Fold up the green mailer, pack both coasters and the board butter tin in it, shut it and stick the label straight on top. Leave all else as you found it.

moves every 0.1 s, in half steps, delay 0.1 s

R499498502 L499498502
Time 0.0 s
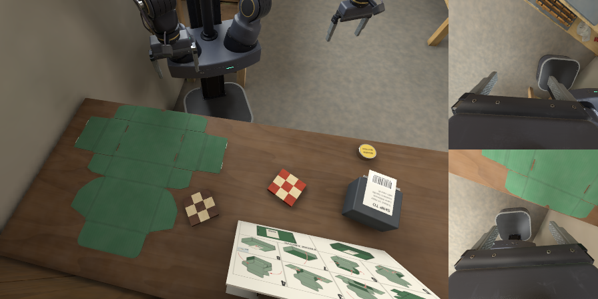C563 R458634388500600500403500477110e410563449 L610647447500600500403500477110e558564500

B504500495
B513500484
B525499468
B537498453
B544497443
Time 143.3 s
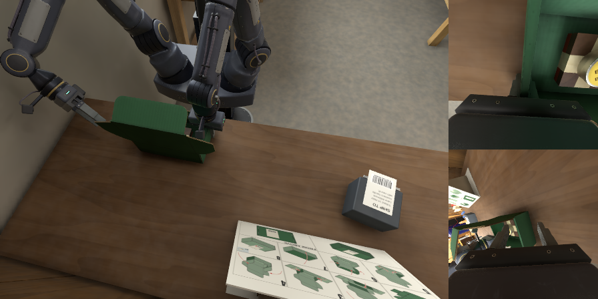C563 R398644345558576471432565535060e395565426 L482676353501600503403500522009e503563404

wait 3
R504500502
hold
hold
R502498501
R502498501500500500460
R502498501500500500460
R502498501500500500460
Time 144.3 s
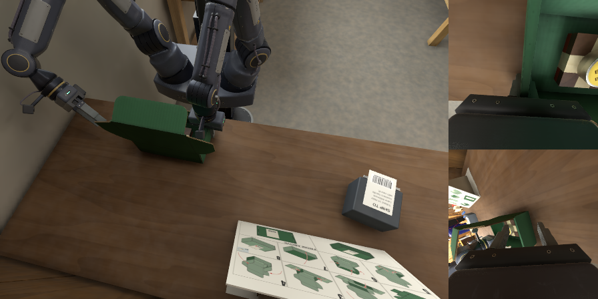C563 R399644345558576471432565535060e395565426 L482676353501600503403500522009e503563404

hold
R502500501500500500460
R502500501500500500468
hold
hold
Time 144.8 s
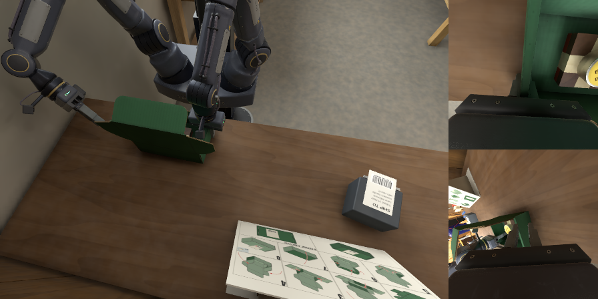C563 R398644345558576471432565535010e395565426 L482676353501600503403500522009e503563404

hold
hold
R503498499
R501502477498502499500
R500506448497504497500
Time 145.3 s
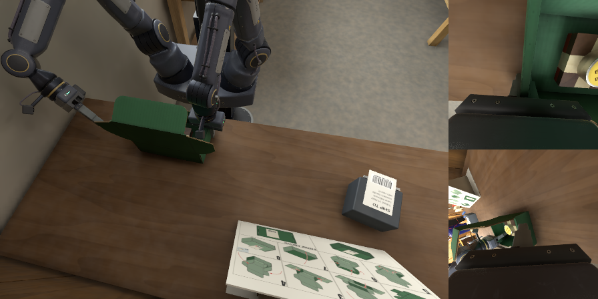C563 R398645341558576470433565535000e395566424 L482676353501600503403500522009e503563404

R498508434498504495500
R501506431497502492500
R533502449487504479500
R572498474477508462500
R566492519477510462500
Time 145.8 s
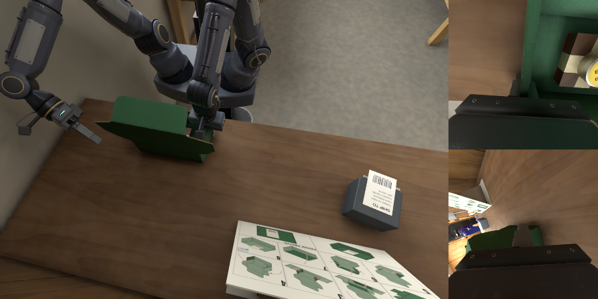C563 R406646328569561461447579531000e393571413 L482676353501600503403500522009e503563404

R531488561484510476500
R521486578489508485500
R527486574493504486500
R542488561491502485500
R555490549487506484500
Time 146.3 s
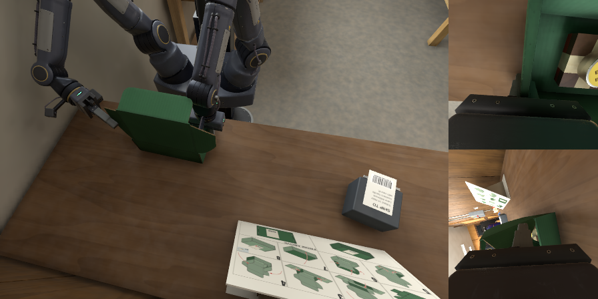C563 R415643346575542449465591523000e391566429 L482676353501600503403500524009e503563404

R565494525492512488500
R571496502498518495500
R566498478498528499500
R557502463500538500500
R544506453502538501500
